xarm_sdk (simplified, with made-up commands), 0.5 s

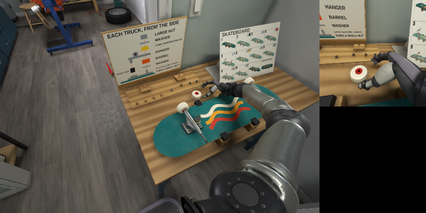R 529 -498 52, 36 62 -70, 87 -50 0, 68, tips 12 -2 105, 20 80 105, 5 79 105, -8 34 56. Base. Head -25 52. Camera 119 -35 635, 56 -26 -79, -42 -91 0
arm.set_servo_cartesian([528.6, -498.0, 52.5, 179.9, -45.3, 60.1])
arm.set_gripper_position(720)
arm.move_thumb(12.1, -1.5, 104.7)
arm.move_index(19.8, 79.5, 105.3)
arm.move_middle(5.2, 79.3, 105.5)
arm.move_ring(-8.1, 34.0, 55.6)
base.move(0.0, 0.0, 0.0)
head.move(-24.9, 51.9)

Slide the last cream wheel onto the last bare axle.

arm.set_servo_cartesian([542.5, -469.9, 19.9, 180.0, -45.3, 60.0])
arm.set_gripper_position(721)
arm.move_thumb(12.1, -1.4, 104.7)
arm.move_index(19.8, 79.7, 105.3)
arm.move_middle(5.2, 79.9, 105.5)
arm.move_ring(-8.1, 34.0, 55.7)
base.move(0.0, -0.2, 0.0)
